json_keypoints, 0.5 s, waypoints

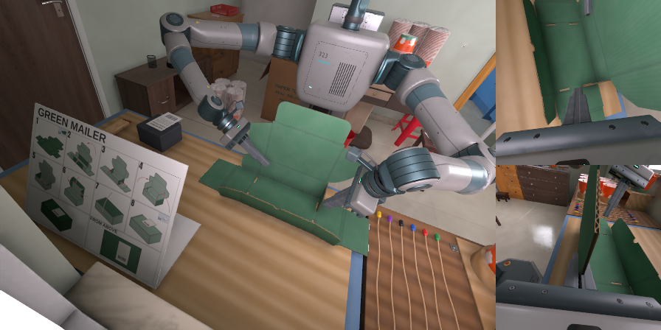R 517 -95 74, 1 87 -50, 100 -1 1, 3. L 613 133 96, -28 -31 -91, -96 9 26, 0. Base. Camera 1110 28 585, -71 -22 -67, -40 91 13
{"right": {"points": [516.2, -199.2, 133.7, 506.0, -95.2, 73.7, 528.6, -95.4, 73.9]}, "left": {"points": [646.8, 170.5, 204.8, 603.8, 134.3, 98.4, 623.0, 132.4, 93.1]}, "base": [0.0, 0.0, 0.000]}

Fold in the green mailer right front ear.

{"right": {"points": [517.1, -199.0, 131.8, 506.9, -95.0, 71.9, 527.5, -95.1, 71.8]}, "left": {"points": [726.3, 177.6, 196.6, 719.6, 156.3, 78.3, 740.0, 156.4, 78.9]}, "base": [-0.3, -0.3, 0.000]}
